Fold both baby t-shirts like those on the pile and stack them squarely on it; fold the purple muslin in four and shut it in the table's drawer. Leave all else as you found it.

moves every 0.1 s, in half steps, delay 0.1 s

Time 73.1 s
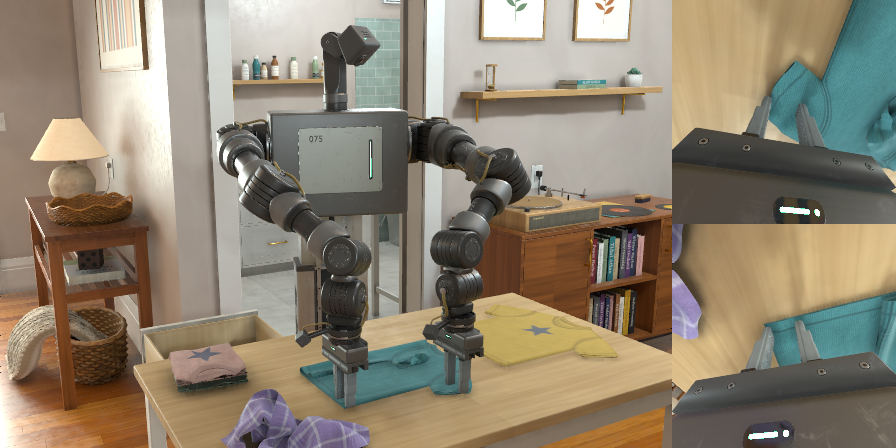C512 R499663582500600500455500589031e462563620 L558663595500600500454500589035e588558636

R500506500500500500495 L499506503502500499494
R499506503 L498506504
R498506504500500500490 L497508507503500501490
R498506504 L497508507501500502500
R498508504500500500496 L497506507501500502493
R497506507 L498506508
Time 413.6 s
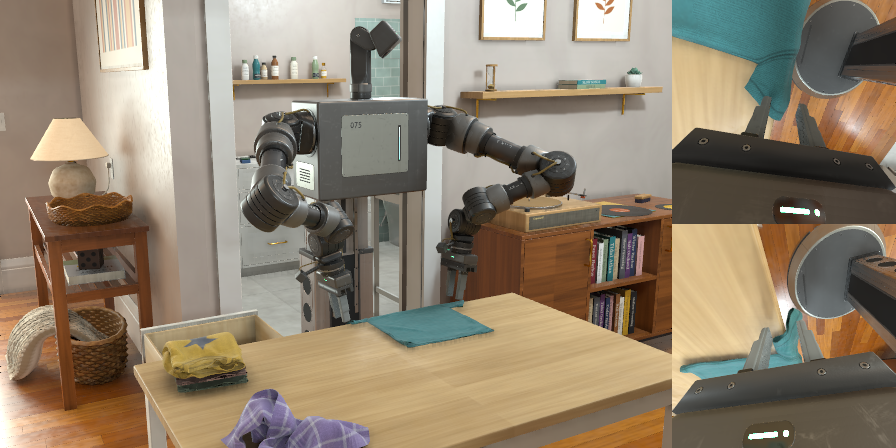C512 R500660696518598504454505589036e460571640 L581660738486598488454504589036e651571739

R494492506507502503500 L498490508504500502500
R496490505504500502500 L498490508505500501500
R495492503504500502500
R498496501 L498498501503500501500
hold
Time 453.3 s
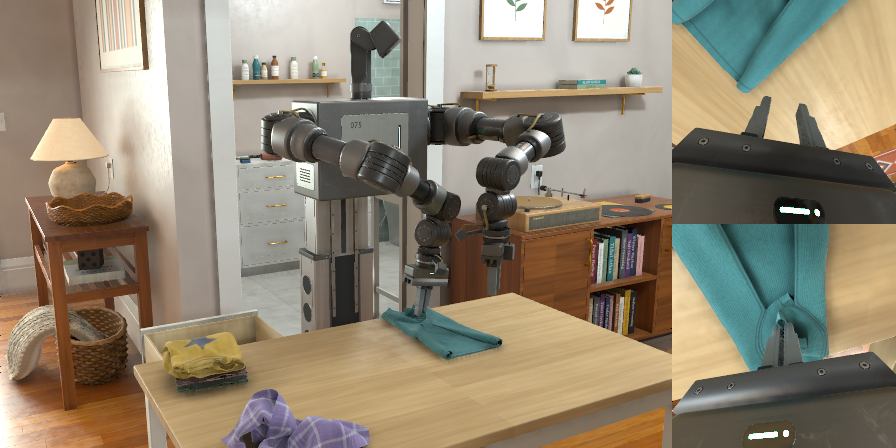C512 R551657692485599493412483455004e525555662 L594635673499600500538500592036e633542713

hold
hold
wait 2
R501500502501500497504
R504500502502500496516
R506498506503500493500
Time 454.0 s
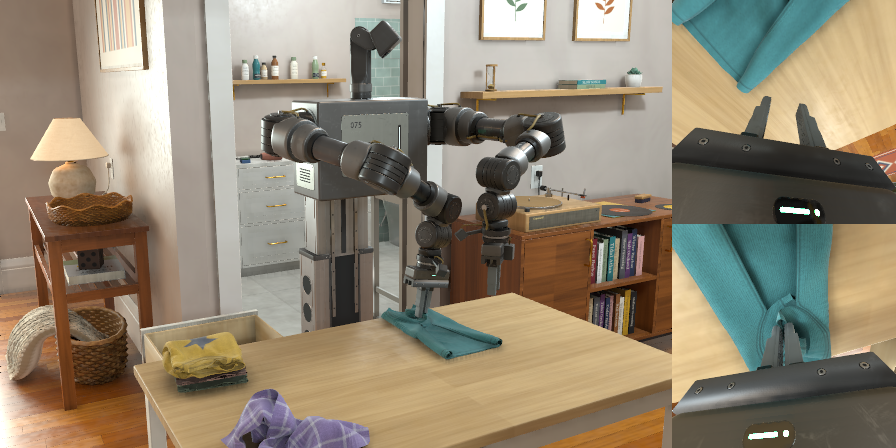C512 R551658692486599493412484455019e525556662 L594635673499600500538500592036e633542713

R508498509506500490508
R503498512505500485500
R495500515507500484503
R490500518507500484500
R491502517508500486497
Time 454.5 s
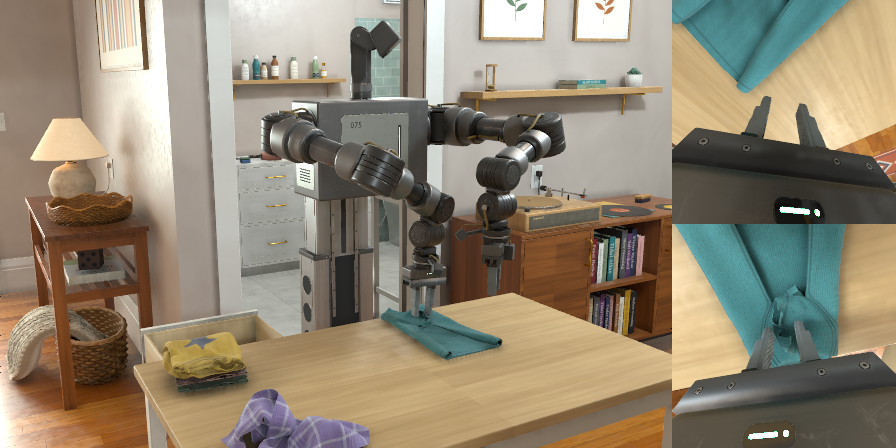C512 R552658695495600497411494454030e521557659 L594635673499600500538500592036e633542713

R501504518508500486500e480506486
R513508518507500489493
R523510519506500490500
R528510520504500491495
R529506518503500493500
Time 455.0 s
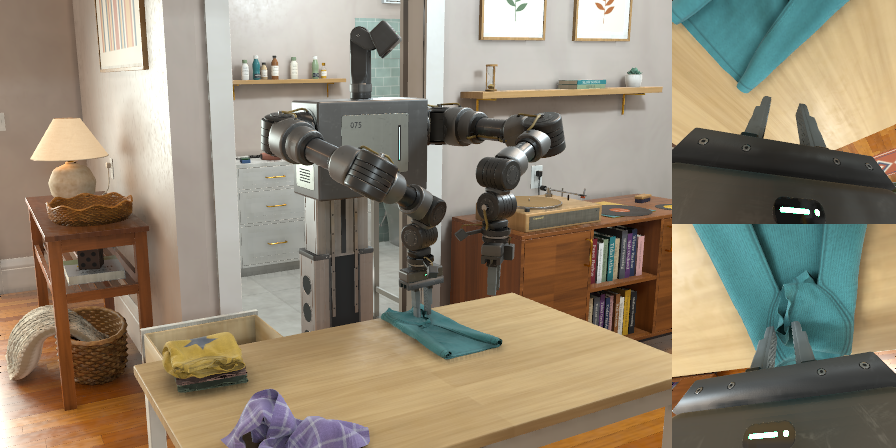C512 R554659700505600503411506454018e517559656 L594635673499600500538500592036e633542713

R530502515503500493497
R529500513503500493500
R530500515503500493497
R527500514
R522500513502500496500
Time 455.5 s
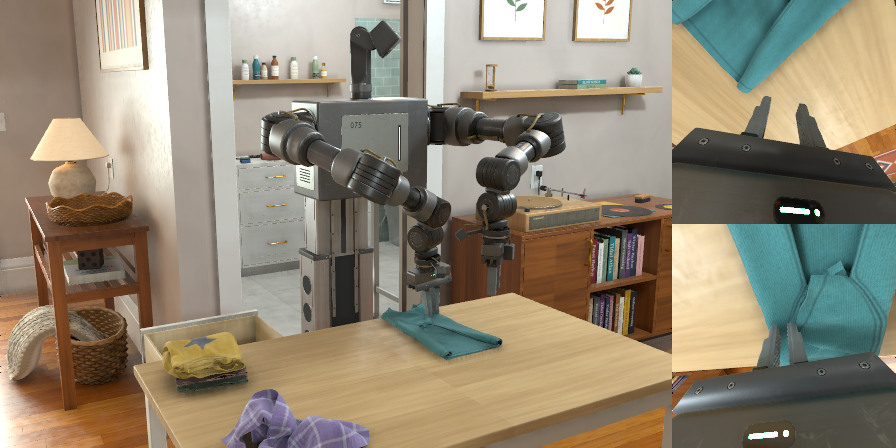C512 R561660703511599505412512455012e519561658 L594635673499600500538500592036e633542713

R517500509502500496500
R510500506
R504500502501500497500
hold
hold
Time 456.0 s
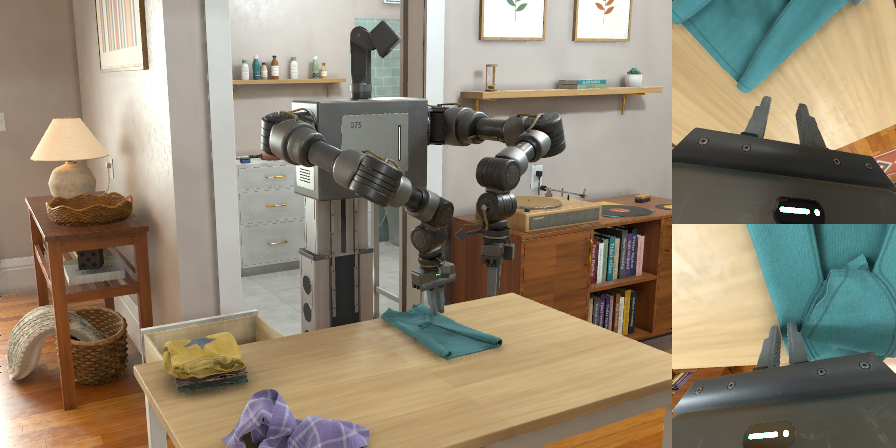C512 R564660705513599506412514455012e520562659 L594635673499600500538500592036e633542713

R500490500
R502478499
R503458498
R501444495499500503503
R496436481
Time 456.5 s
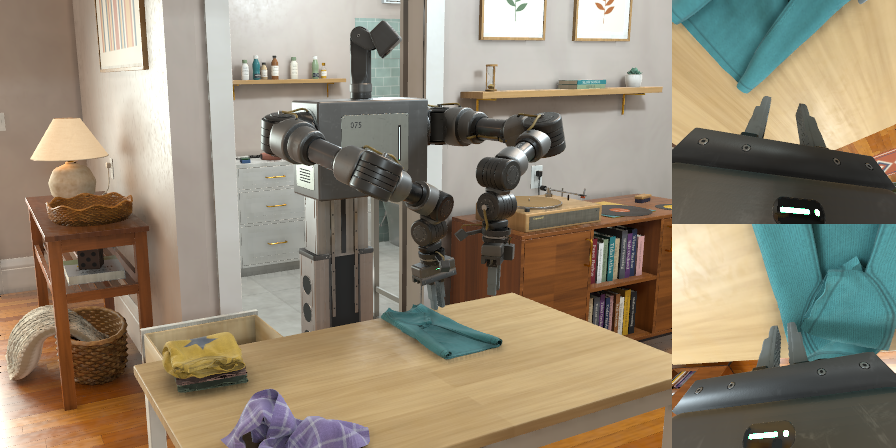C512 R565654705513599506412515455012e520559659 L594635673499600500538500592036e633542713

R489440467499500505504
R478444443499500505500
R469448425499500505503e457442463
R462454409498500504500e441444456
R462464404496500505500
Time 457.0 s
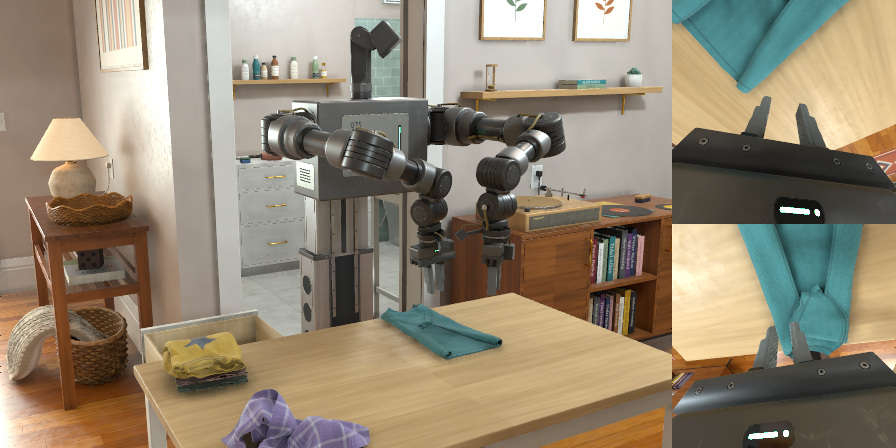C512 R560640692509599505411510455019e515546652 L594635673499600500538500592036e633542713

R464476405497500507500
R473486407497500507505
R479496410499500505500
R486502410499500505503
R491506410496500505500
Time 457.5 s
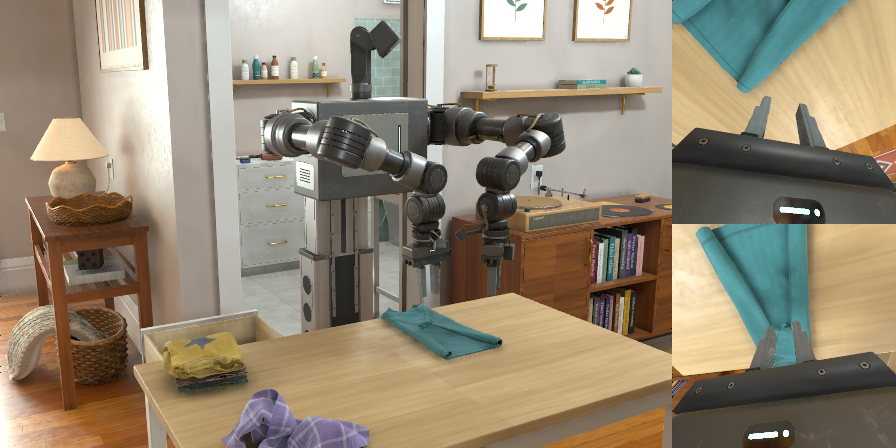C512 R553636669505600503411506455027e502539644 L594635673499600500538500592036e633542713

R492512409496500505500
R495516417496500505500
R498520427496500505503
R501516446498500504500
R500512465
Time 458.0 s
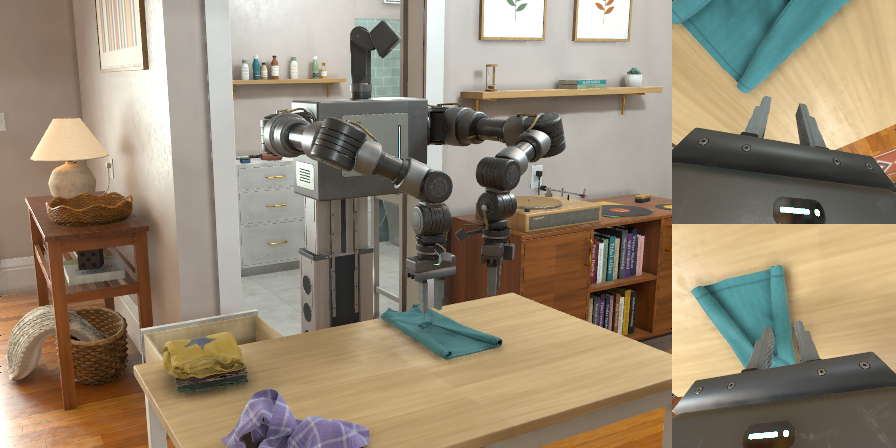C512 R552639649501600500411501454030e498539643 L594635673500600500538500592036e633542713

R500506484
hold
hold
hold
hold
R502500499500504500500 L499500498500498500500
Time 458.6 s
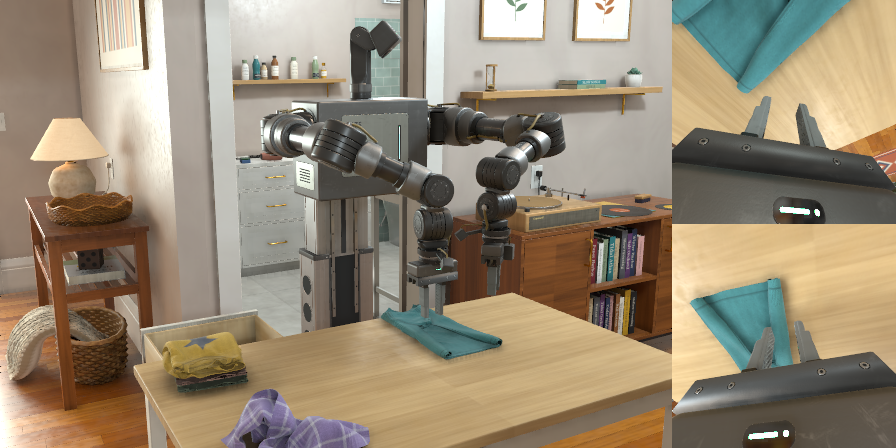C512 R552641646500600500411500454030e499540643 L594635673499600500538500592036e633542713

R501500497500508500500 L500500496500496500500
R501500495503516501500 L500500493501492502500
R500500493505524501503e503500498 L500500488502486503500
R502500492505532501500 L500502484501482506500
R504500491505536501500 L500504481501480506500
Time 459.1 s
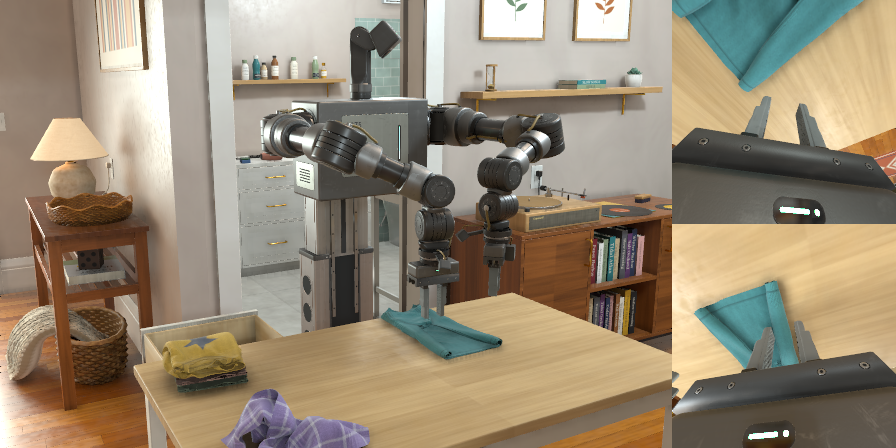C512 R552641645500600502406501466031e499541643 L594635671498600501532500595036e632542712

R503502489505538501500 L501504483501480506500
R503502489505538501500 L499504482503480505500
R503502489507538500500 L499506482503480505500
R504504491507538500500 L499508482501480506503
R502504492507538500500 L499508482500478504500
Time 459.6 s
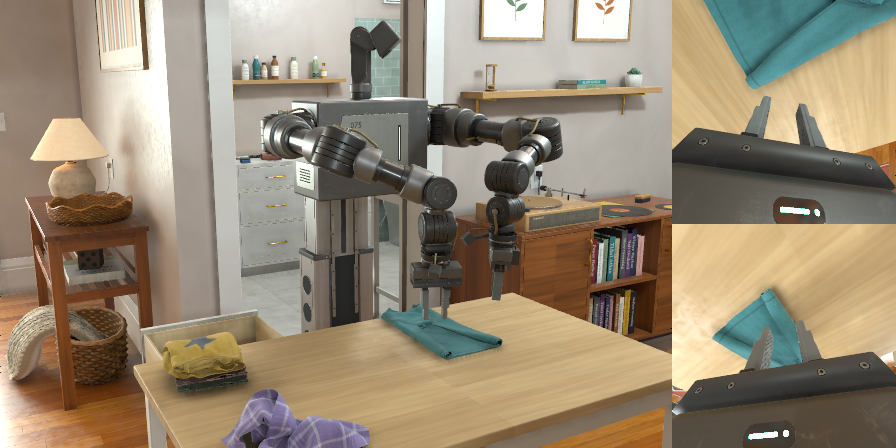C512 R553641642501600508400501501033e498545643 L594637666492600502514499599036e631546712

R504504491505538501503 L499508482500478504500
R504504491507538503500 L499508482503480505500
R504504491507538503500 L498510485503480505500
R504504491507538500500 L498510485501480506500
R502506492507538500500 L498512485501478506500
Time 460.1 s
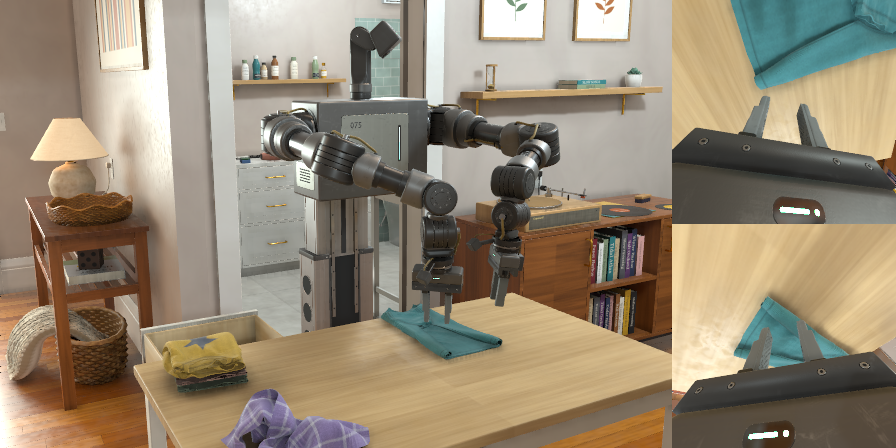C512 R554642640502599513405498530036e498548643 L594639663488599502497498600039e630548711

R503508493505538501500 L499510482501478506500
R505508492504538500500 L497514483500480504500
R507512491504538500500 L498518485500480504500
R505516492504538500503 L496522486502478503500
R506522494504538500500 L495524484502478503500
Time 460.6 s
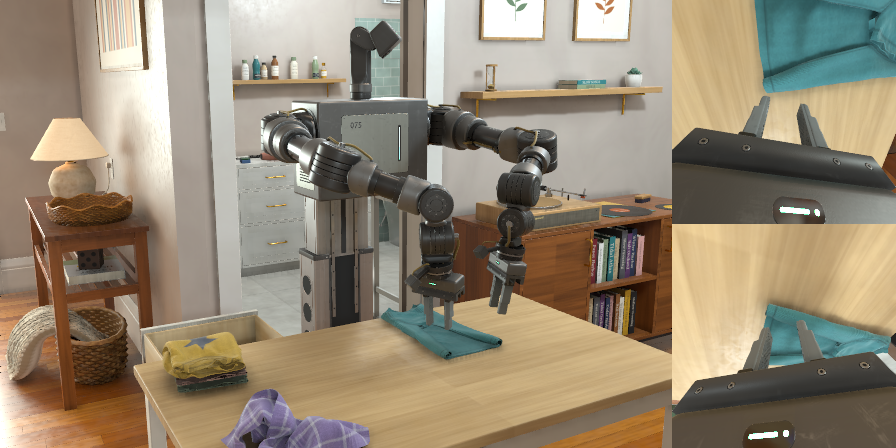C512 R555645638507598516419496559036e496552643 L594643659483599500480496598039e628552710

R507524491503538498500 L495528484500478504500
R506528494503538498500 L496532486500478504500
R505528492503536501500 L497534488500478504500
R506528494503534501500 L497534488501480502500
R506524494503530501500 L497528488501482502500
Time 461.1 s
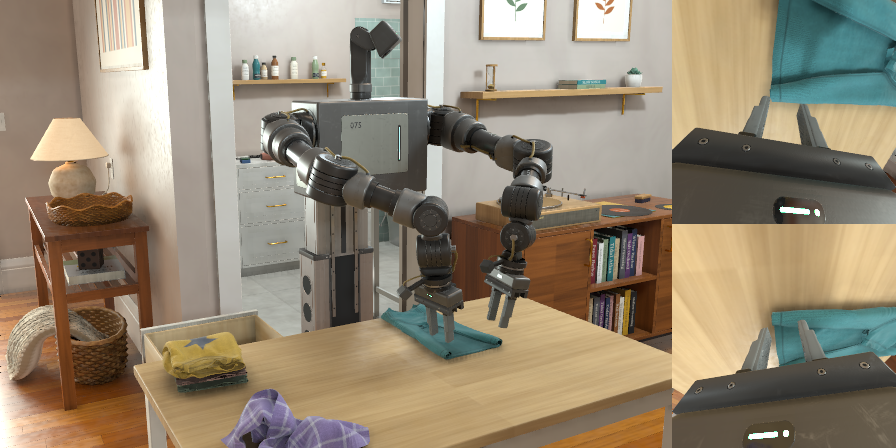C512 R556651636512598516442494581039e495559643 L593650655480598498462494592039e625559710

R503518498502522499500 L498522492499488503500
R502510499502514499500 L498512497499492503500
R500504500 L499506498
hold
hold
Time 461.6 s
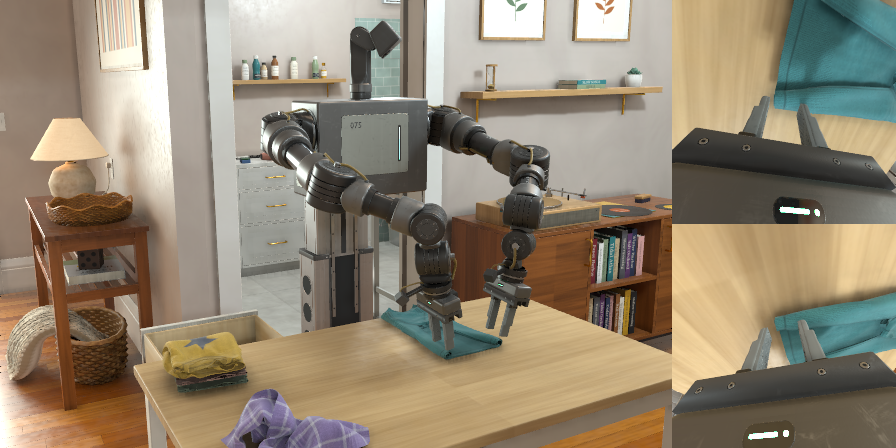C512 R557654635515598516454492589039e494563644 L592654653478598497454493589039e623563710

R500500500
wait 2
R500502500 L501502502
R500506500 L501506502
R500514500 L500514500
R500520500 L500518500
R500522500499502498500 L500522500
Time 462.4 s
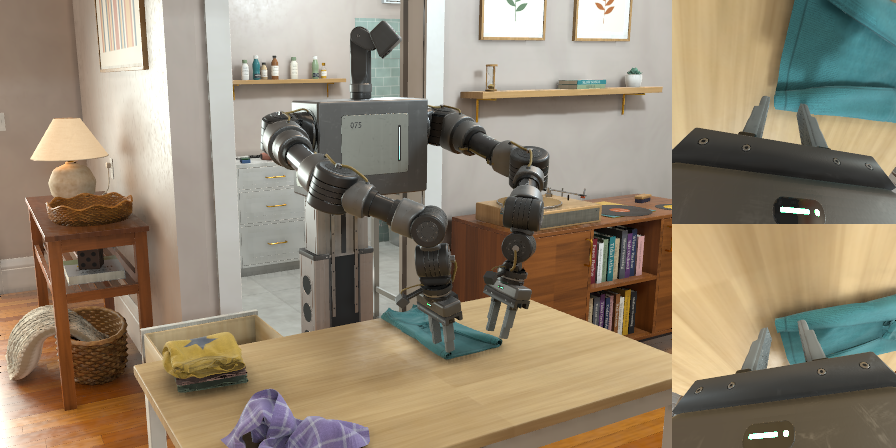C512 R557656635515598516454492589039e495564644 L592656653478598497454493589039e623564710

R500522500 L500522500
R501520502 L498520501
R501516502 L498514501
R504508502 L498508501
R508504505 L497504499
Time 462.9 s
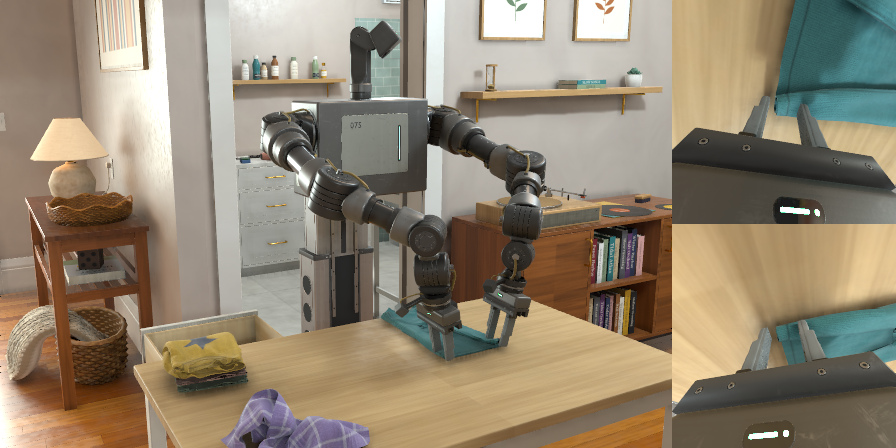C512 R557661635515598516455493589039e495567646 L592661653478598497455493589039e621567709

R514502508 L493502497
R520502509 L491502493
R521500511 L490500494
R521500511 L490500494
R518500510 L491500496
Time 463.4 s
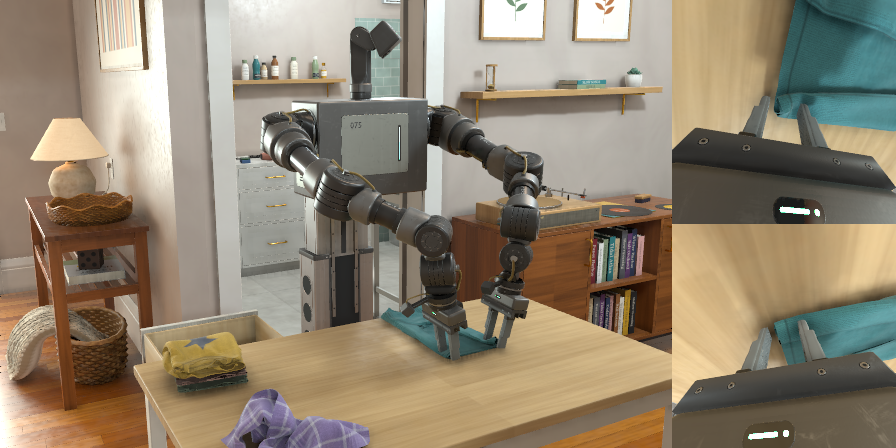C512 R561661638515598516455493589039e499568647 L590661652478598497454493589039e619567709

R514500508 L492500498
R509500504 L495500499
R507498503
L499500498
hold
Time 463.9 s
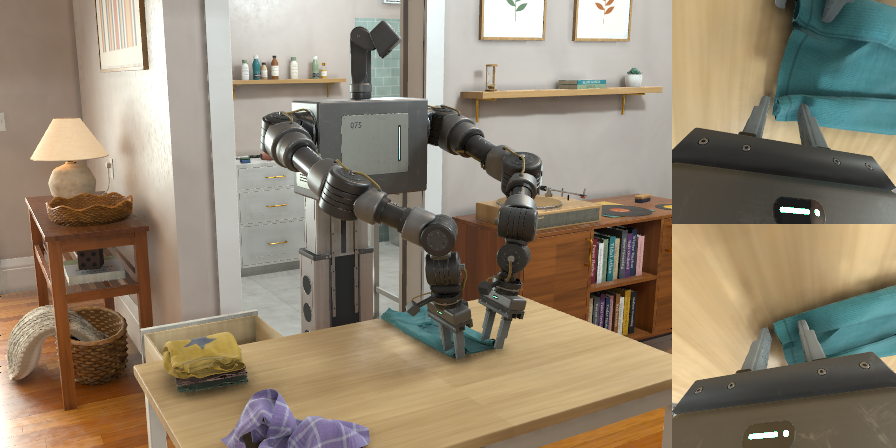C512 R564661639515598515455493589039e502568649 L589661652478598497454493589039e618567708

R500500500
hold
hold
R502504503 L498502501
R501506506500498500500 L498504504
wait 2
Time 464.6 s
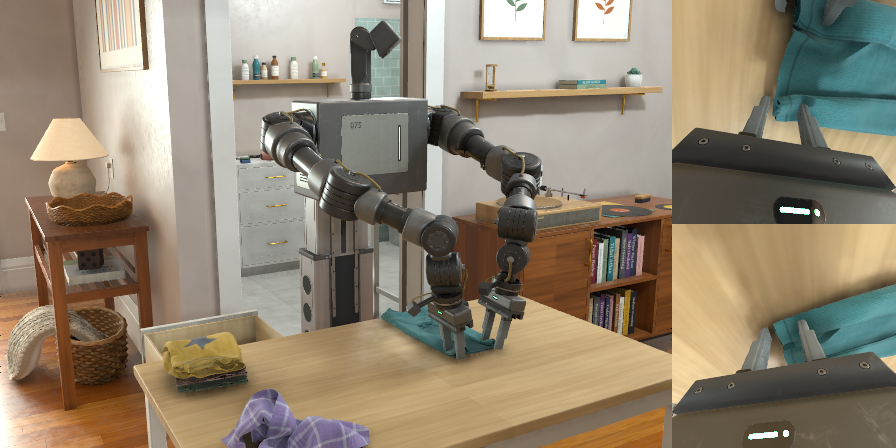C512 R564662639515598516454493589039e502568649 L589662652478598497455493589039e617568708

L498500501
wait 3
L500502500
R500502500 L500504500
R500504500 L500504500
L500504500
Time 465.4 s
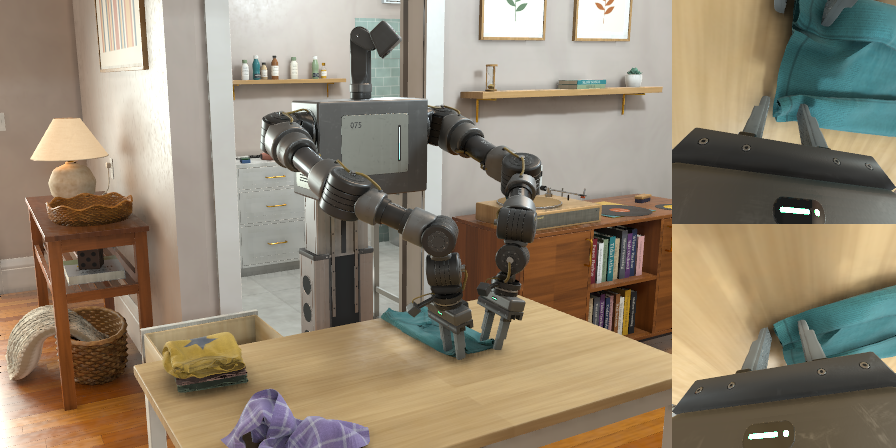C512 R564662640515598516454493589039e502568649 L589662652478598497454493589039e617568708

R500504500 L500506500
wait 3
R500506500
hold
R500504500
hold
hold
R501504502500500500496 L500504500500500500496
R499506503 L499504503
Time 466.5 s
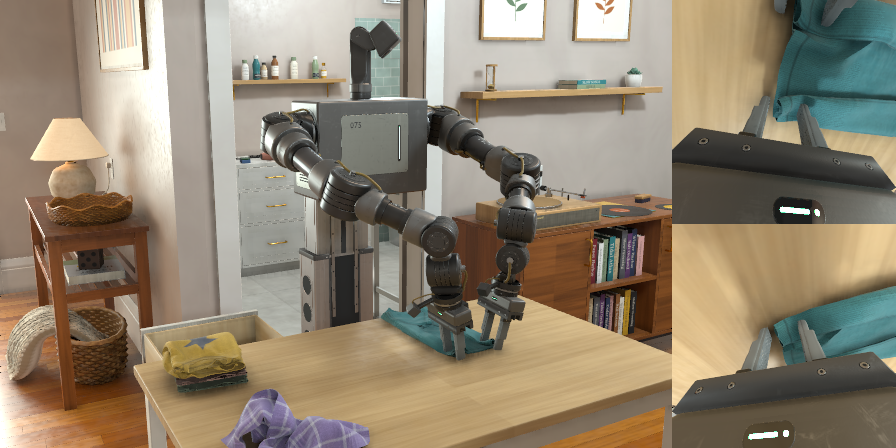C512 R564662640515598516454493589039e502569649 L589662652478598497454493589039e617568708

R499506505500500500495 L499504505500500500491
R499504505 L497506507
R498506504500500500493 L499506505500500500494
R496506505 L497506507
R496506505499500498496 L499506505499500498495
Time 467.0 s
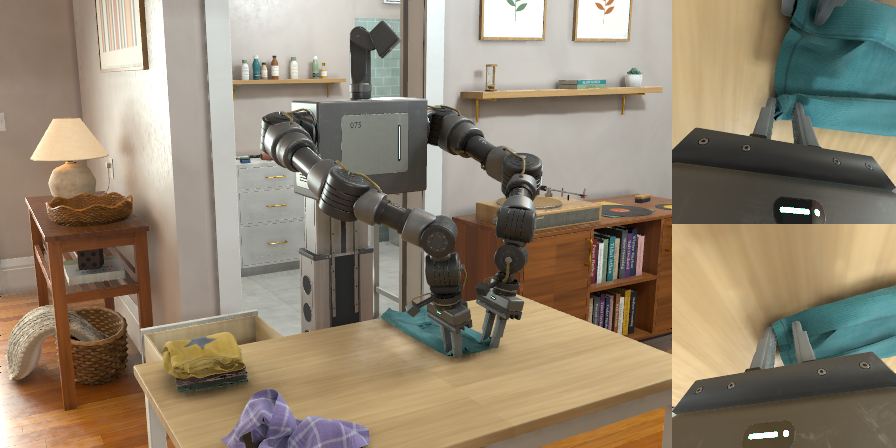C512 R564662641515598516454493588023e502569649 L588662653478598497454493589024e618568708

R497504507 L497506507
R497506507500500500494 L498506504500500500495
R497506507 L497506507
R498506504500500500496 L497506507500500500495
R497506507 L497506507
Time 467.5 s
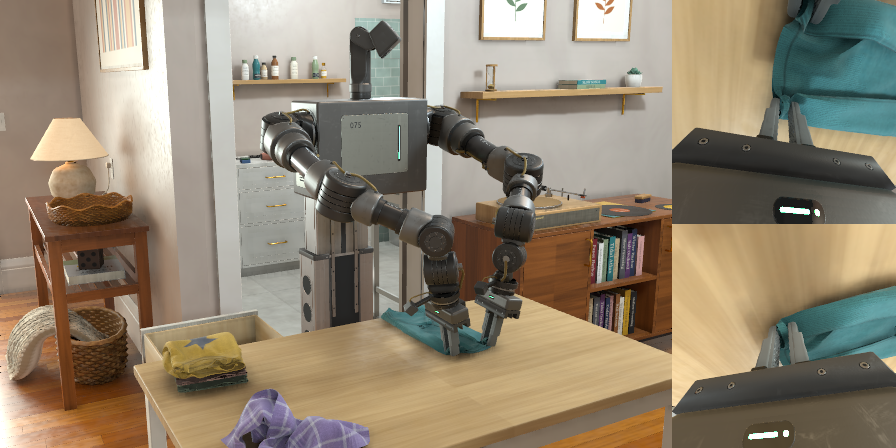C512 R563662642516598516454493588011e499569648 L587662655479598496454493589010e620569709

R496506505500500500496 L497506507500500500497
R496506505
R498506504 L500506504
hold
hold
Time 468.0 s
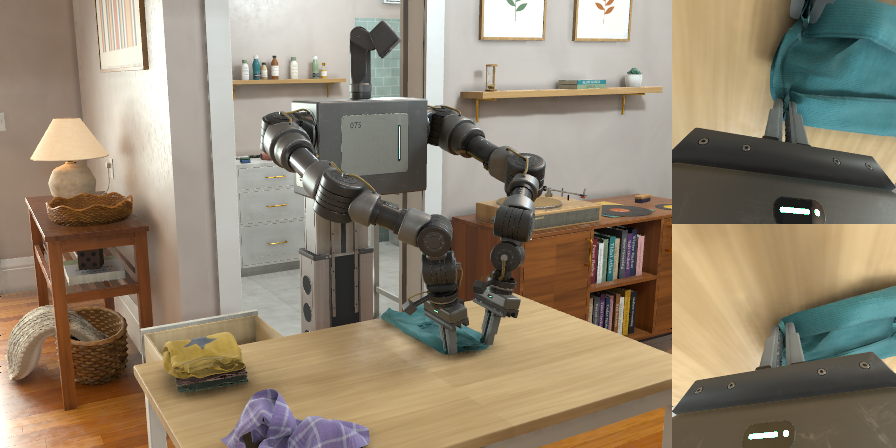C512 R563662643516598515454494588007e498569648 L587662656479598496454494589006e621569710

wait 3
R498504501
hold
hold
R500506500
hold
L499504503
hold
L500506500
hold
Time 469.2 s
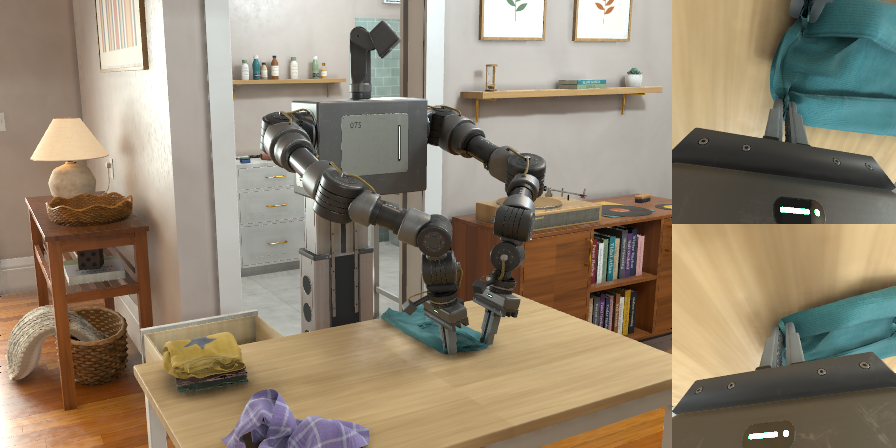C512 R563662643516598516454493588007e498569648 L587662656479598496454494589006e621569710

hold
R500504500
L500504500
R500506500
hold
L500506500
R500504500
hold
hold
R500506500
hold
L500504500
hold
L500506500
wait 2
R500504500 L500504500
hold
R500506500 L500506500
hold
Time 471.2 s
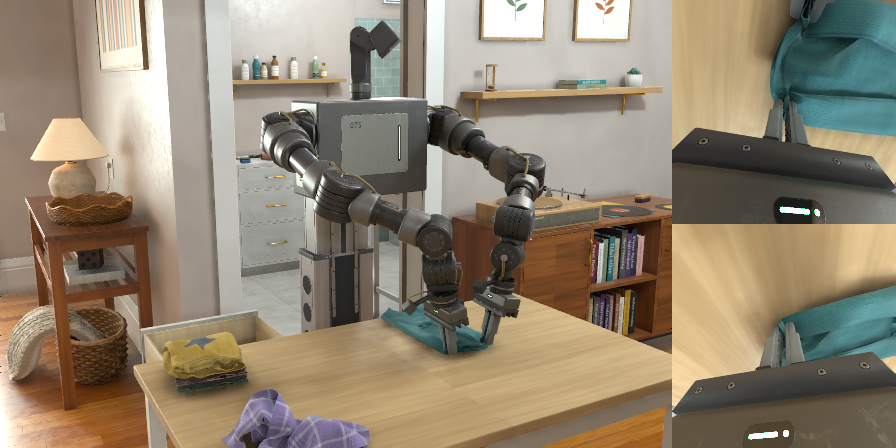C512 R563662643516598516454493588007e498569648 L587662656479598496454493589006e621569710

hold
R500504500 L500504500
hold
R500506500 L500506500
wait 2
L500504500
hold
L500506500
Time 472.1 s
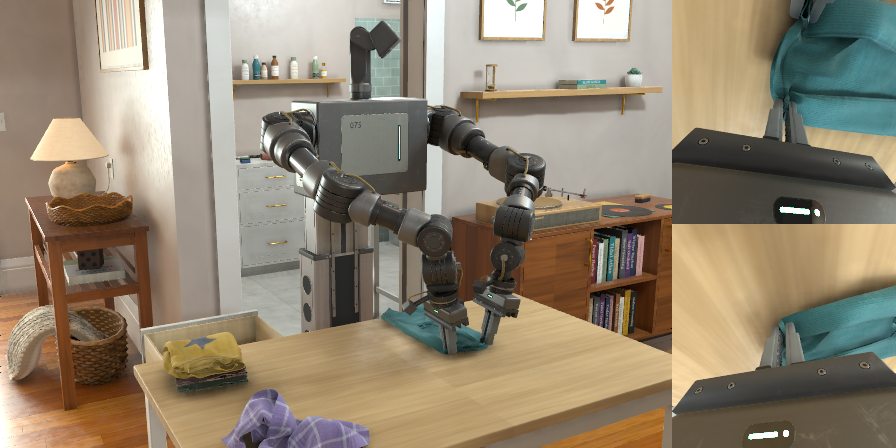C512 R563662643516598516454493588007e498569648 L587662656479598496454493589006e621569710

R498504501
hold
L500504500
R500506500
hold
hold
L500506500
R500504500
hold
R500506500
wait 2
R500500500 L499500503
R498492501499502498500 L499492503497500499500
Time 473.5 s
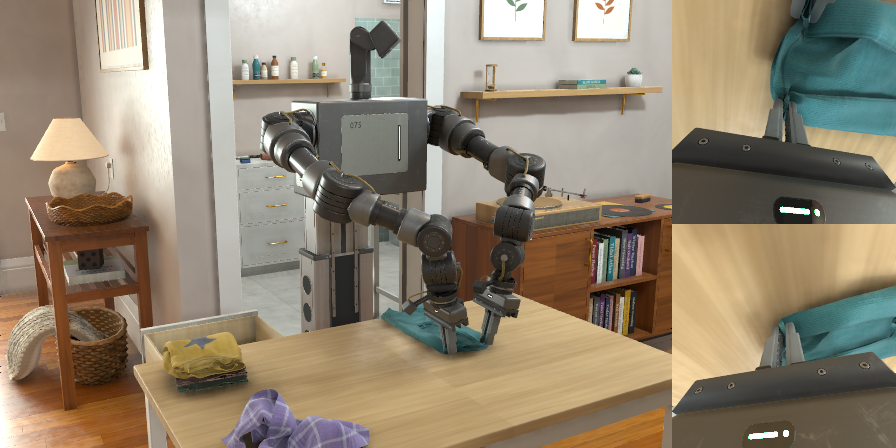C512 R563662643516598516454493588007e498569648 L587662656479598496454493589006e621569710

R496480505498502497500 L499480505496500500500
R494468510495502496500 L496468509493500500500
R492456514492502495490 L493458516492500498500
R491452520492500495500 L491452520492500498500
R488452523492500495500 L488452523491500496500
